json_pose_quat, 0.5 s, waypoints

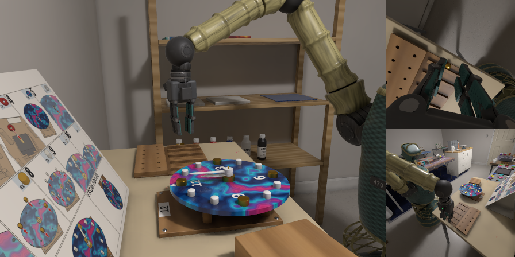R 713 -254 64, -1 0 -100, -99 -14 1, 28. Camera 889 598 284, -23 -94 -25, -97 24 -2
{"arm": {"position": [0.713, -0.254, 0.064], "rotation": [0.003, 0.754, -0.657, -0.004], "gripper": 0.028}}

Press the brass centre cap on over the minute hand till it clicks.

{"arm": {"position": [0.713, -0.271, 0.048], "rotation": [0.004, 0.672, -0.741, -0.002]}}
